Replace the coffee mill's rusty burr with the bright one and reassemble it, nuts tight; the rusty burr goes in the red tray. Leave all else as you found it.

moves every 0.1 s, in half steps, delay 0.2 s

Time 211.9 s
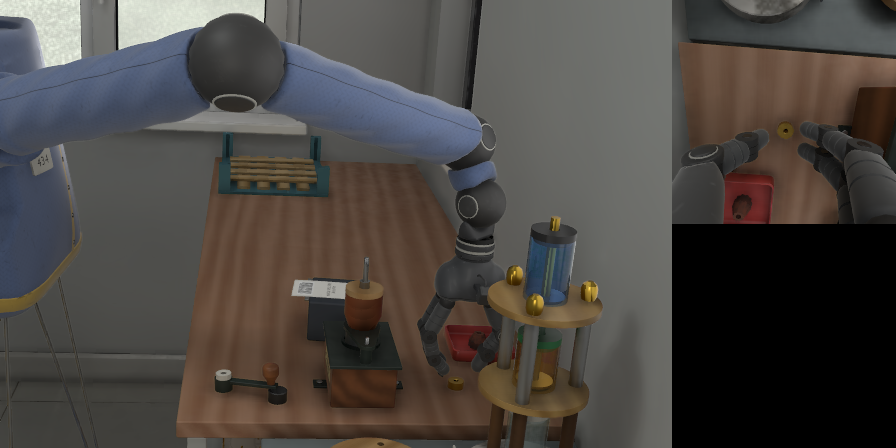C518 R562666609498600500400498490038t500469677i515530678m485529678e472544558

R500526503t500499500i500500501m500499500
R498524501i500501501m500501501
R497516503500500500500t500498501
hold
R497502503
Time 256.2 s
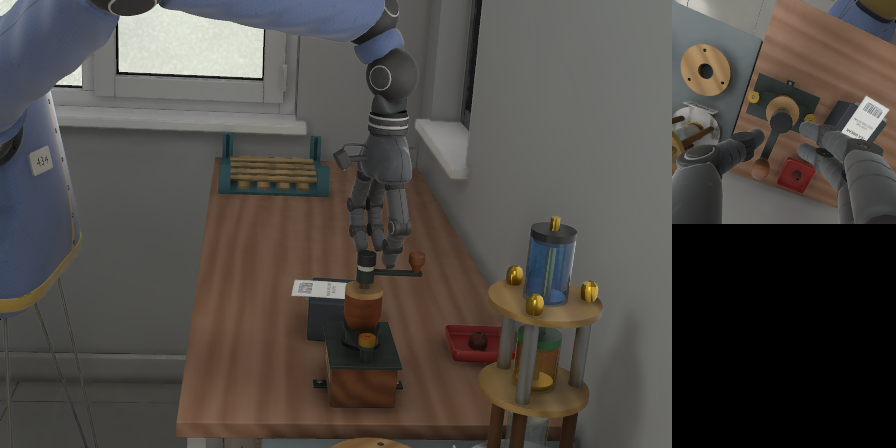C518 R524619607501600500460500592044t500463678i515529678m485529678e440514539

hold
hold
R496498501500496500500
R494498500500490500500
R493500495500482500500
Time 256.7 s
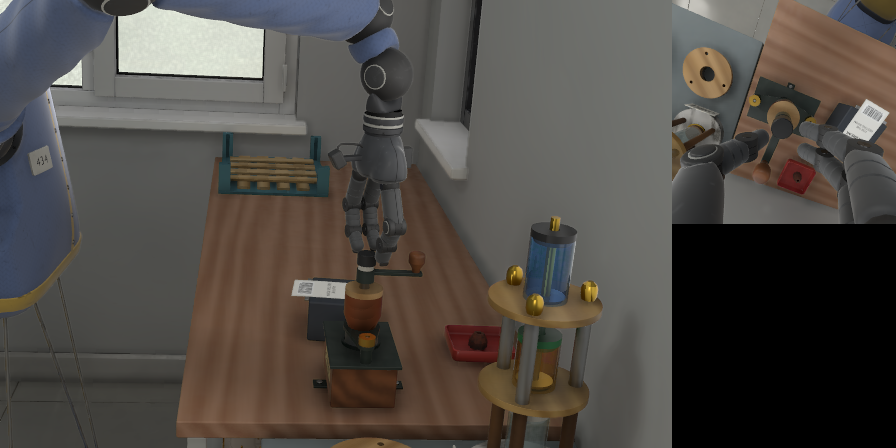C518 R523619607501600500459501591037t500469677i515529678m485529678e439514538

R492502494500476500500e495498497
R492504494500472500500
R490502495500474500500
R492502496500480500500
R495500497499488498500
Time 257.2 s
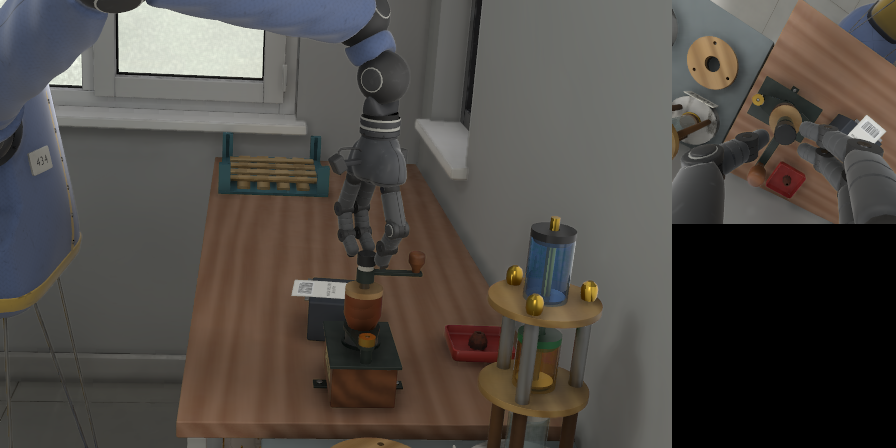C518 R522621605501600500442501581037t500469677i515529678m485529678e437513537

hold
R497496503500498500500
hold
hold
Rt500505500i500496500m500497500
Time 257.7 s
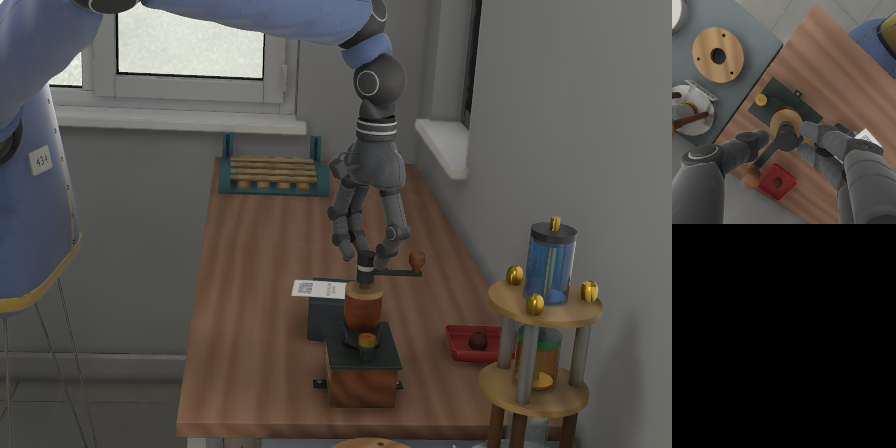C518 R521621604501600500435501576037t500469677i515529678m485529678e437513537

Rt500512500i500488500m500489500
Rt500512500m500489500
Rt500511500i500488500m500489500
Rt500502499i500499500m500499500
Rt500508497i500496498m500495498
Rt500514494i500491496m500491496
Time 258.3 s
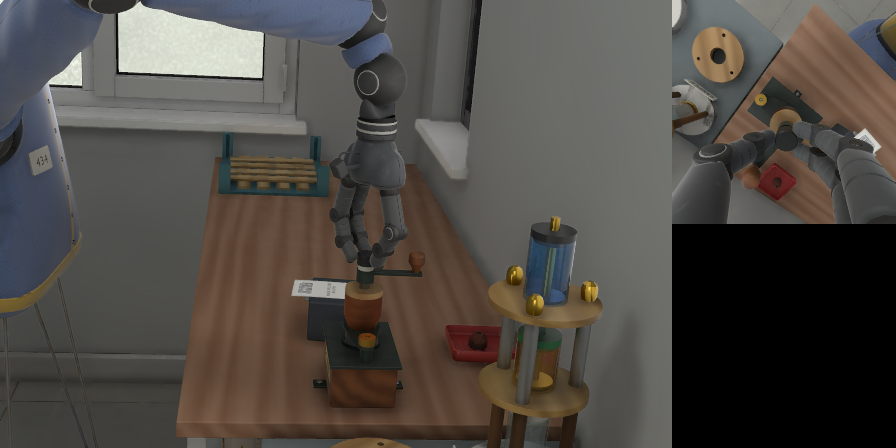C518 R521621604501600500435501576020t500478678i515520679m485522679e437513537

Rt500519492i500487495m500487495
Rm500487495
Rt500519492i500486495m500486495
R498496504
Ri500487495
hold
R498496504500506500500
R497496503500536500500
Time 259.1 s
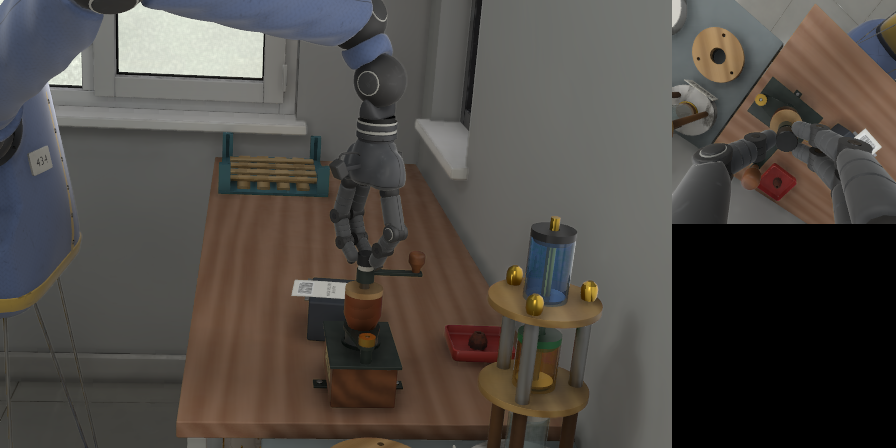C518 R521621604501600500435501576018t500480677i515519678m485521678e437513537

R497496503500568500500e506514492
R497496503500580500500
R497496503499584498500
R498496504499584498500e502504499
R498496504500584500500e495486510
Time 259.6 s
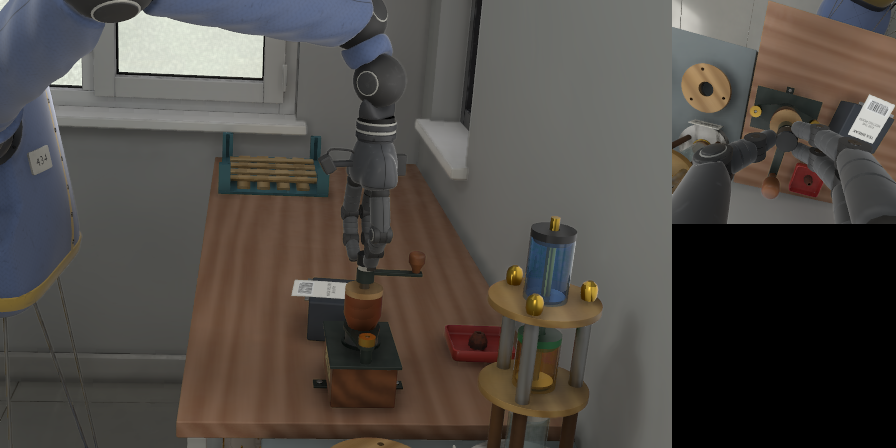C518 R521621604501600500488501599018t500480677i515519678m485521678e438517535

R500496503500586500500e497494503
R500496503500586500500
R501496502502584499500e507518489
R501496502500578497500
R501496502499550498500i500490497m500485495
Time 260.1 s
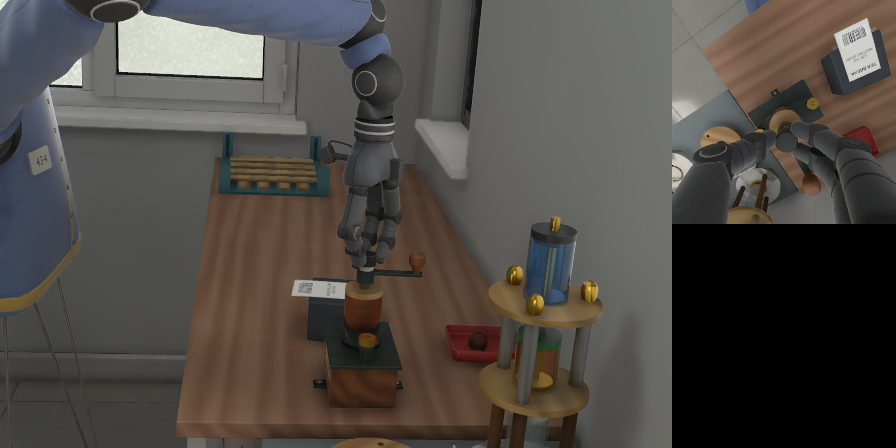C518 R520621605501600500562500579017t500480677i515518677m485522678e438516535

R501496502500520500500
hold
hold
R503494497t500514494i500494497m500488496
Rt500505498i500498499m500496499
Rt500499500i500501500m500501500
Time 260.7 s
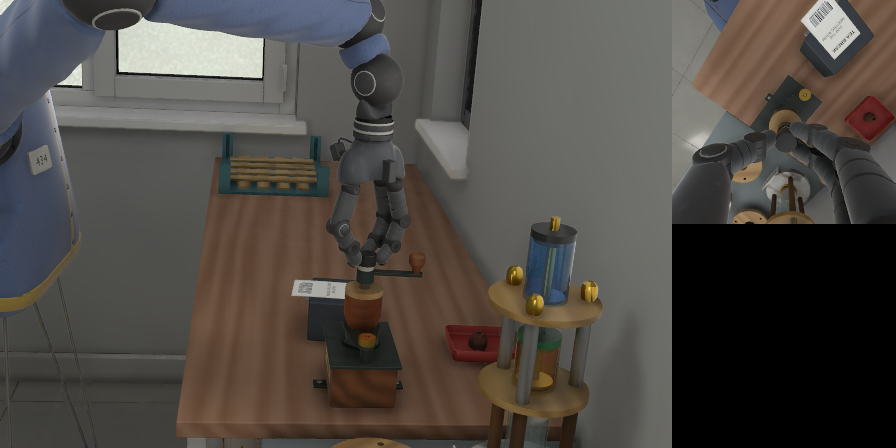C518 R520621605501600500577499564017t500480677i515517677m485522678e438518534

Rt500498500i500502500m500502500
Rt500498500i500502500m500504500
R500494500t500497500i500503500m500505500
R498486501t500488499i500513499m500512500e495488507
R496476501t500479499i500523499m500517500e488472513
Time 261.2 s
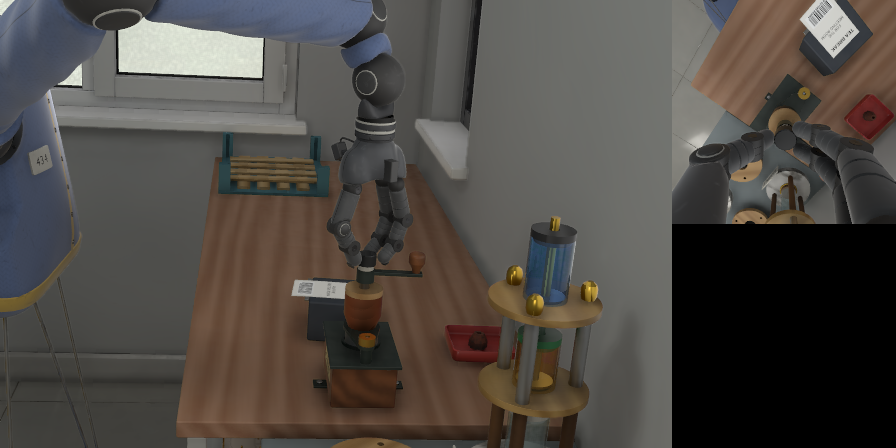C518 R521621605501600500578499563025t500475677i515521678m485525678e438518534

R497452503t500484500m500513500e480458520
R497432503t500492500i500511500e480458520
R498420501i500502501e477456522
R498422501e472446532
R500442503e479456528
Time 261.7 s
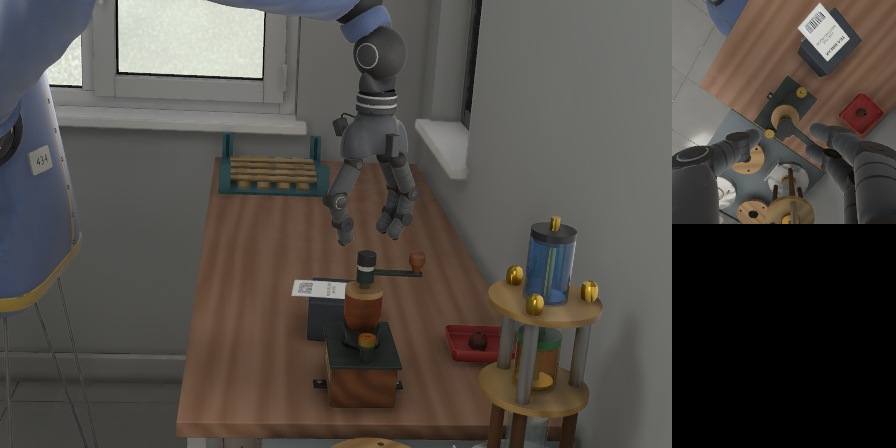C518 R520607604501600500578499563061t500458677i515542678m485540678e432506539

R500462503i500499500e492478515
R498484501
R498494501
hold
hold
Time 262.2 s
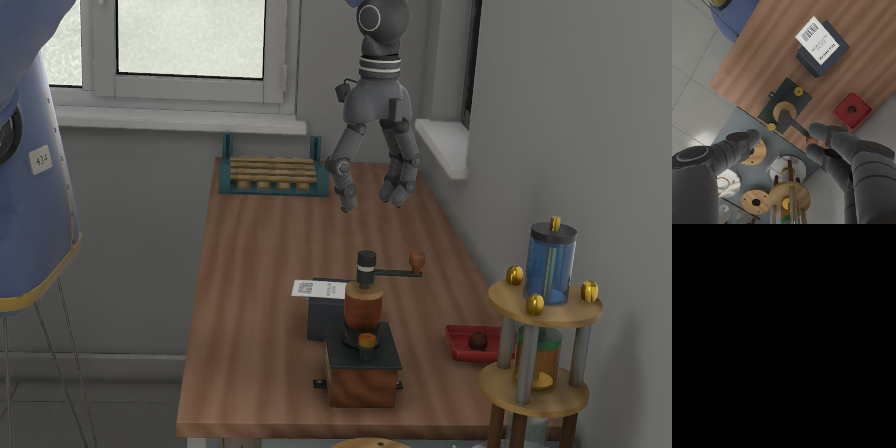C518 R521599604501600500578499563060t500458677i515541678m485540678e429499543

hold
hold
hold
hold
hold
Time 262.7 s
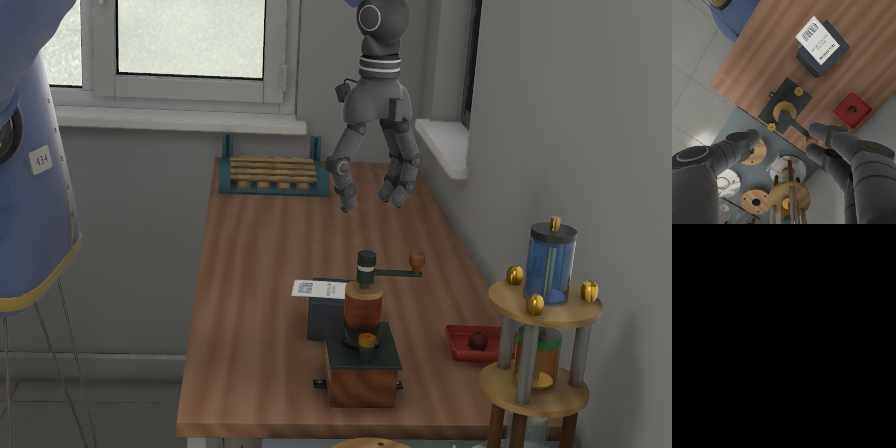C518 R520598604501600500578499563060t500458677i515541678m485540678e429499543

hold
hold
hold
hold
hold
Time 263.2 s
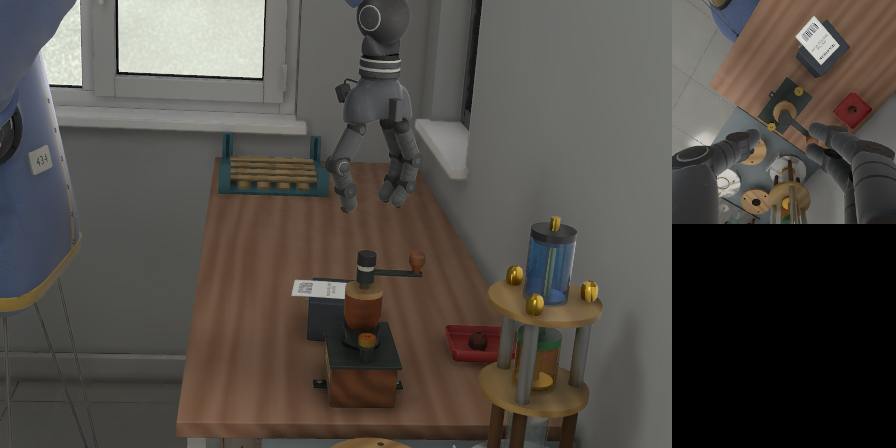C518 R520598604501600500578499563060t500458677i515541678m485540678e429499543

done
